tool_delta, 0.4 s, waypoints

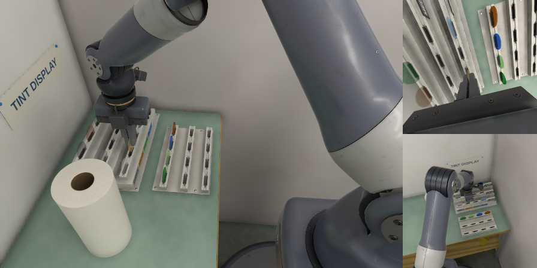R -161 481 454, 1 100 -1, 100 -1 -7, 2. Base. Camera 563, 2 71 71, 100 -3 0

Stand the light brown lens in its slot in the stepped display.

R502495508501500500498 B501500501
